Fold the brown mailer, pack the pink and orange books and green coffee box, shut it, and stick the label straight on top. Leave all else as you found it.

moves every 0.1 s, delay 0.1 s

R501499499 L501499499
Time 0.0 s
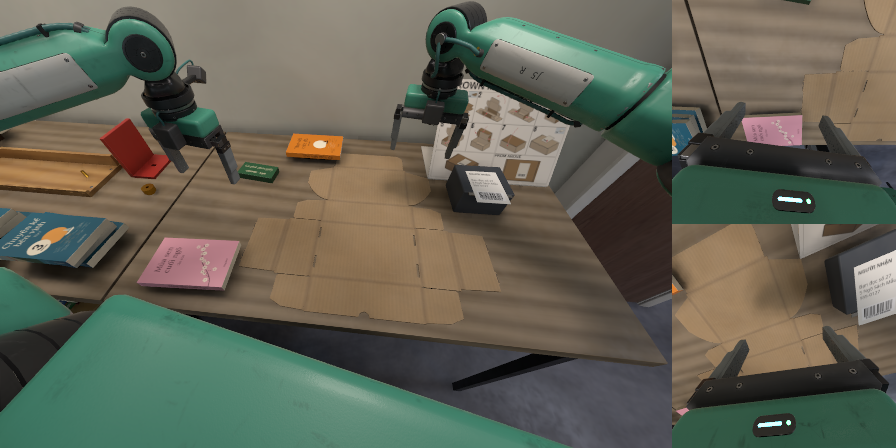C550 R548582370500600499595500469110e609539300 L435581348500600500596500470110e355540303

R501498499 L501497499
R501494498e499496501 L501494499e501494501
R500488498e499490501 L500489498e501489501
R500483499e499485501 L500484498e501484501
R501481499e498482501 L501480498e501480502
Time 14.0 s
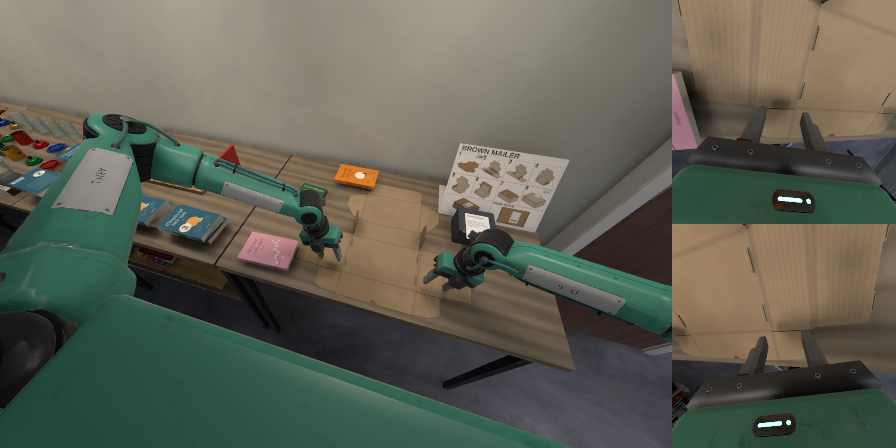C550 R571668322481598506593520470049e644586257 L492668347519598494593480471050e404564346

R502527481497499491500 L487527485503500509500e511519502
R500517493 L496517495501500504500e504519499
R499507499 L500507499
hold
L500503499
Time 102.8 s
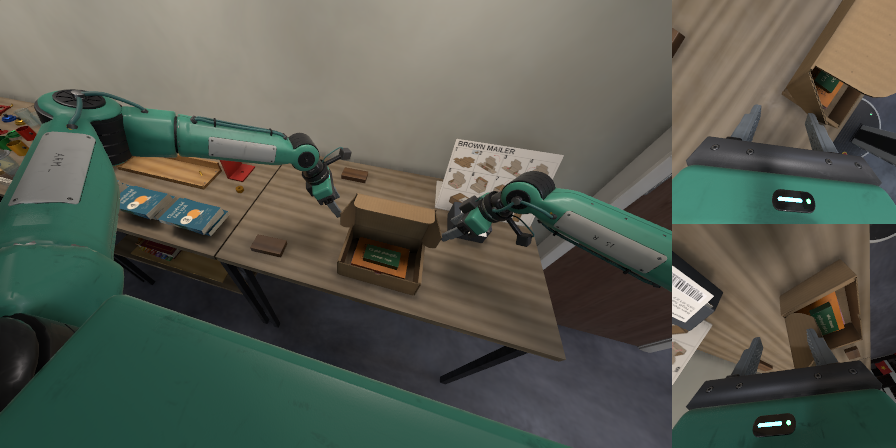C550 R575635354465591524443500418066e644577262 L504636377541591499498500400066e400554345

R477499505501467500500 L523499491500534499500
R478499503501467500500 L521500489500534500500e531512511
R480500502500469500500 L519500489500531500500e531510510
R487500501500480500500 L512500493500519499500e520507506
hold
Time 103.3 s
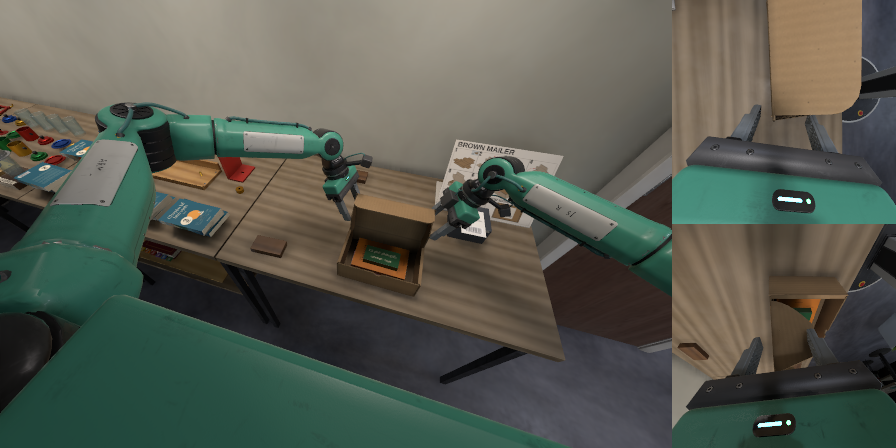C550 R565635356458591502495500400066e635579274 L514637372535591476445500416066e413560349

R499498499
hold
R499498497501501500493 L499498497501500500492
R496496491504501499500 L497496492505501499500
R492494484508502498500 L495494485509501498500
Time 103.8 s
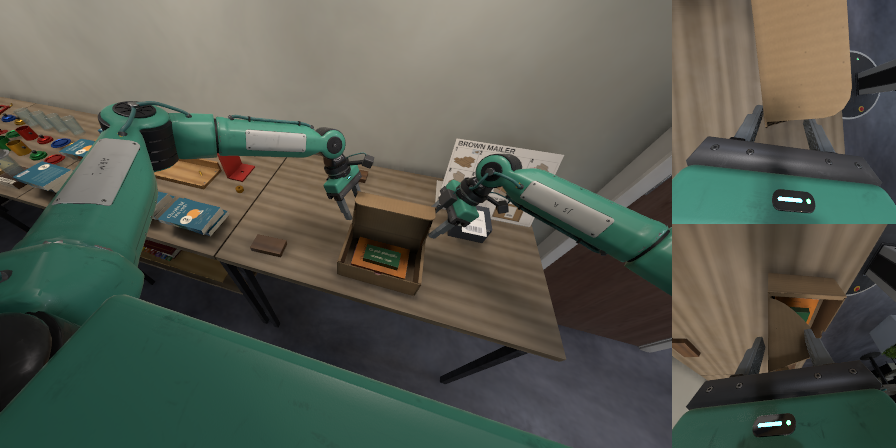C550 R564634355458591504495502400059e636578273 L514636371536591479445502417058e411559348

R491499479511502497500 L494499480512501496500
R492506478513501496500 L493507479513500496500
R493512480513500496500 L494513481513500496500
R494515483513500496500 L495516484512500496500
R495518485513500496500 L495518485512500496500
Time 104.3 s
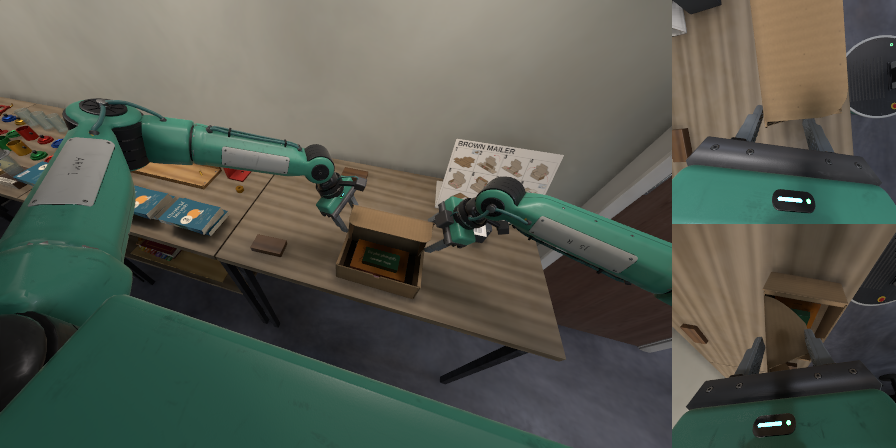C550 R561638346466590526494526404059e643580264 L511640362543590500445526420059e402557345

R495519486513500496500e502507492 L495520486513500496500e493507497
R495520487513500496500e503513487 L496521487513500496500
R496519489513500496500e501517487 L496520489512500497500
R498512494508500498500 L498514493507500498500
R499504498
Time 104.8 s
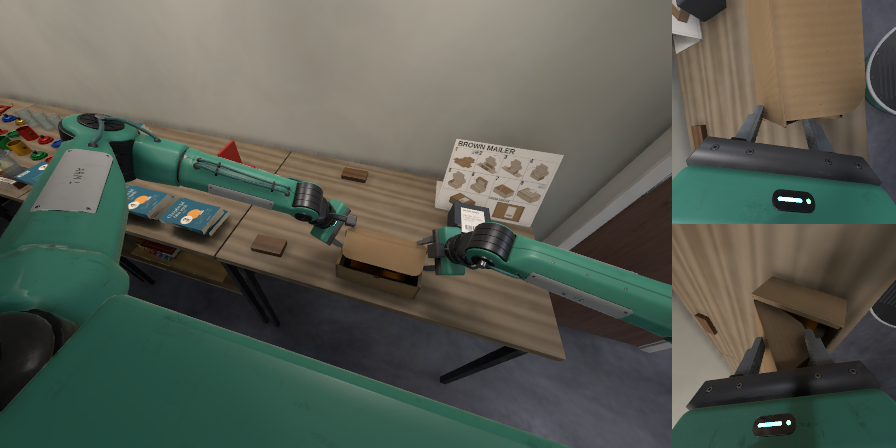C550 R558648340472585545497547412059e645586257 L509648357550585519448547428059e397563344

hold
L500502500500500501500
hold
hold
L491501506497500501500
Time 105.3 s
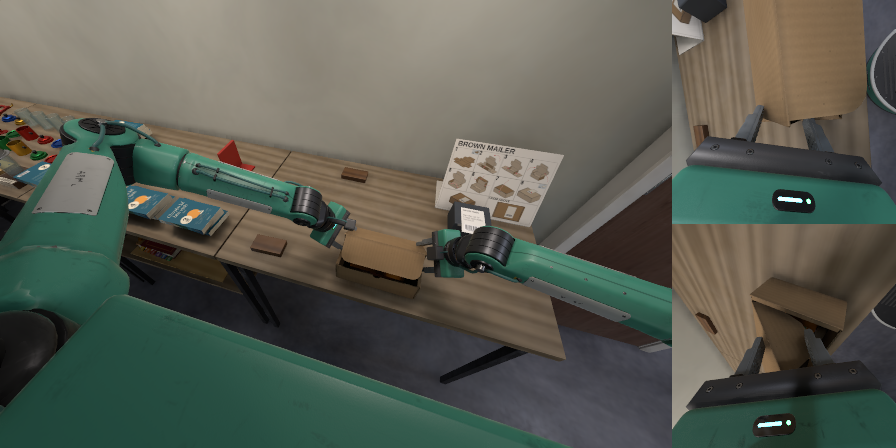C550 R558648340472585545497546411059e645586257 L509649357550585519448547428059e397563343

R500500500 L483498509494500503524
R499501500499500500500 L480488495489498506500
R499503500 L485475476485496508540
L495470467485494511520
R500503499499501500500 L506471467486492514506
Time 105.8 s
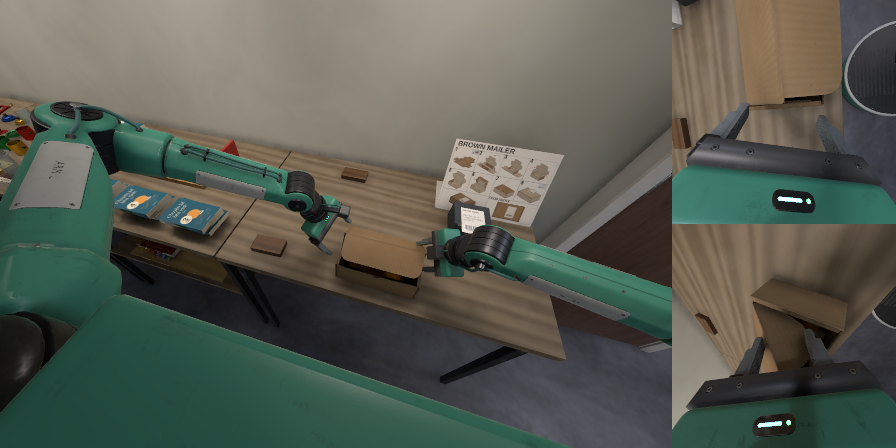C550 R559648340472585545497546411059e645586257 L502641351539592504448525418101e395554342

R500504500 L521478473490489517500e550475520
R500504500498500501500 L532485480495487519500e569476523
R501504500 L539495484500486519500e582481520
R501504500499500500503 L539504485502487518486e580492514
R500503499499500500500 L530514489503492512500e563503508
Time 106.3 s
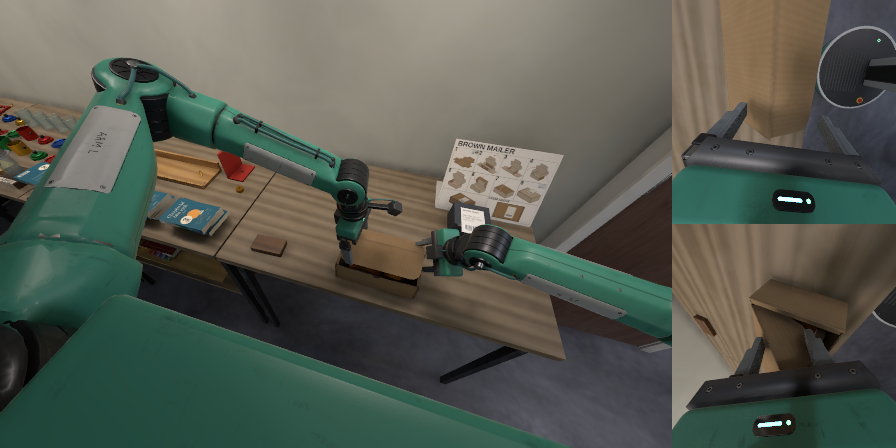C550 R559649341471585544496544411063e644586257 L517636340506600502464504407092e429543351

R499502499 L517521493503496505500e536512504
R498502499 L505516497e515511502
L500506499e506504500
Le502503500
hold
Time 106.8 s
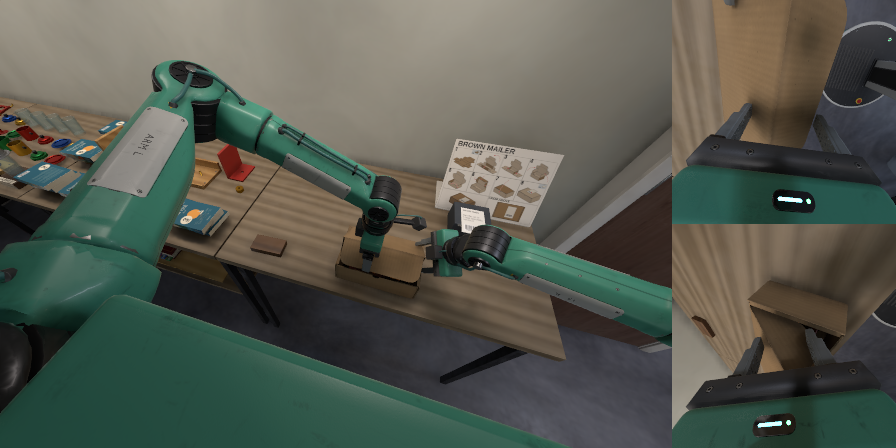C550 R559650341471586543496544410062e644587258 L522641338501600505468505406092e440546352

hold
hold
hold
R505496499500500500503 L500501502502500499483
R513491498500500500495 L501502506504500499465
